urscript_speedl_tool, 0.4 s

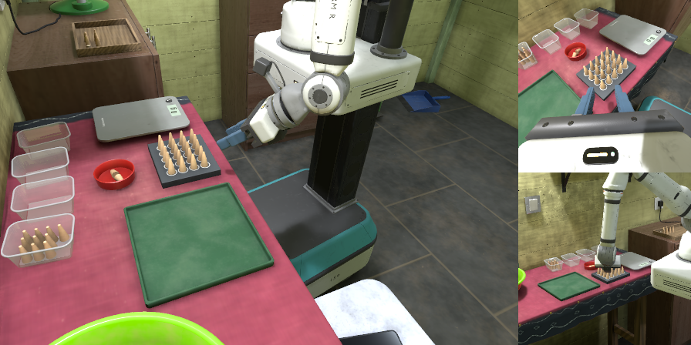R -44 411 628, -75 62 24, 32 1 95, 37. Base. Camera 506, 2 62 78, 100 -4 0

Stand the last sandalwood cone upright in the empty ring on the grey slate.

speedl(in_tool([0.078, 0.033, -0.157, -0.06, -0.03, 0.05]), a=5)
rq_move(69)
set_base([0.000, 0.000, 0.000])
